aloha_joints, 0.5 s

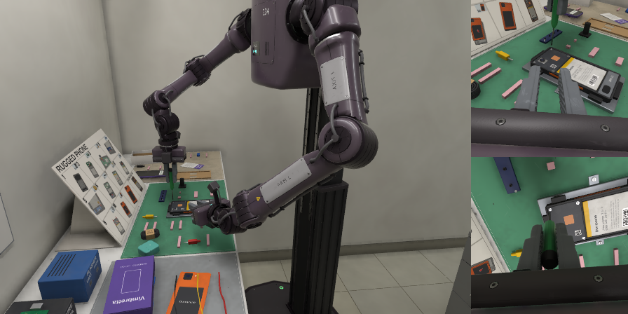R joints 45 42 -75 92 -72 -33 62, 405 -179 111, 0 0 -100, -93 37 0, 14. L joints 7 36 -62 76 -12 34 -166, 354 6 90, 31 -93 -21, -95 -31 0, 20. Torso joints 935. Base. Camera 504 862 562, -30 -89 -34, -95 32 0
[0.120, 0.632, -1.085, 1.329, -0.206, 0.600, -2.892, 0.18, 0.782, 0.725, -1.312, 1.602, -1.257, -0.572, 1.088, 0.13, 0.935, 0.000, 0.000, 0.000]

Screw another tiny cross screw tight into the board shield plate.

[0.120, 0.632, -1.085, 1.328, -0.206, 0.600, -2.892, 0.18, 0.919, 0.732, -1.493, 1.612, -1.188, -0.486, 0.125, 0.00, 0.935, 0.000, 0.000, 0.000]
